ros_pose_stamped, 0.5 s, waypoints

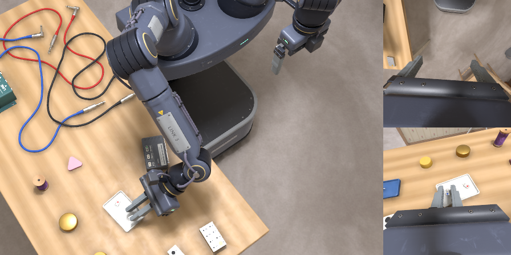R 460 -548 36, -13 -80 -59, -99 16 1, 16. L 444 -52 302, 0 0 -100, 0 100 0, 110. Camera 830 -679 1280, -34 29 -89, 59 80 3
right_pose: {position: {x: 0.4602, y: -0.5480, z: 0.0356}, orientation: {x: 0.579, y: -0.679, z: 0.291, w: 0.346}}
right_gripper: {position: 0.0157}
left_pose: {position: {x: 0.4437, y: -0.0515, z: 0.3019}, orientation: {x: 0.000, y: -1.000, z: -0.001, w: 0.000}}
left_gripper: {position: 0.1100}

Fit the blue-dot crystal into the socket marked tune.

right_pose: {position: {x: 0.4601, y: -0.5478, z: 0.0183}, orientation: {x: 0.573, y: -0.676, z: 0.299, w: 0.353}}
left_pose: {position: {x: 0.4434, y: -0.0515, z: 0.3019}, orientation: {x: 0.000, y: -1.000, z: 0.000, w: 0.000}}
